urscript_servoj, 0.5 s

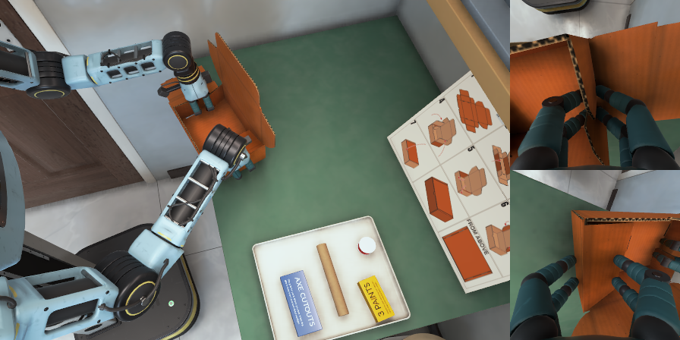R joints 29 -1 -36 75 28 -79 -64, 509 33 61, 15 36 -92, -18 93 33, 50, tips 19 -33 131, 19 33 131, -19 33 131, -19 -33 131. L joints 17 19 -18 85 25 -89 -80, 494 236 19, 11 -6 -99, 10 99 -5, 0, tips 19 7 129, 19 -7 130, -19 -9 130, -19 7 130. Torso joints 764. Base. Camera 411 -405 901, 14 41 -90, 92 -40 -4
servoj([0.5035, -0.0175, -0.6250, 1.3037, 0.4886, -1.3853, -1.1107]) # right
rq_move(141) # right
set_thumb([0.019, -0.033, 0.131]) # right
set_index([0.019, 0.033, 0.131]) # right
set_middle([-0.019, 0.033, 0.131]) # right
set_ring([-0.019, -0.033, 0.131]) # right
servoj([0.2989, 0.3344, -0.3101, 1.4873, 0.4280, -1.5576, -1.4012]) # left
rq_move(255) # left
set_thumb([0.019, 0.007, 0.129]) # left
set_index([0.019, -0.007, 0.130]) # left
set_middle([-0.019, -0.009, 0.130]) # left
set_ring([-0.019, 0.007, 0.130]) # left
set_torso([0.764])
set_base([0.000, 0.000, 0.0000])

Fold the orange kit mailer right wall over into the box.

servoj([0.5403, -0.0489, -0.7149, 1.2453, 0.3411, -1.4212, -1.0103]) # right
rq_move(139) # right
set_thumb([0.018, -0.032, 0.131]) # right
servoj([0.2876, 0.3310, -0.3130, 1.4687, 0.4267, -1.5240, -1.4087]) # left
set_thumb([0.018, -0.003, 0.126]) # left
set_index([0.019, 0.008, 0.123]) # left
set_middle([-0.019, 0.002, 0.124]) # left
set_ring([-0.019, -0.008, 0.123]) # left
set_torso([0.763])
set_base([0.000, 0.000, 0.0003])
